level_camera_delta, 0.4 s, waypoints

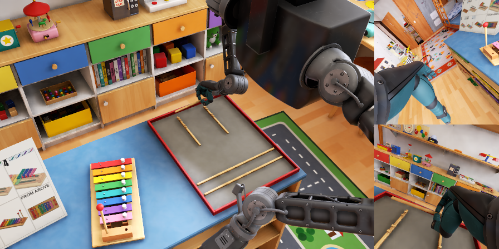R 64 1090 1231, -33 94 1, -48 -18 86, 0, tips 18 36 105, 19 53 108, 7 44 63, -10 43 56. L 74 932 444, 0 100 0, 86 0 50, 96, tips 15 12 123, 21 -106 124, 4 -106 125, -13 -107 122. Camera 1171, 1 71 71, 100 -1 0

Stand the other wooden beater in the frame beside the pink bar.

R449460382542461506500t500504498i501495497m500500500r500500500 L501500499500500500500
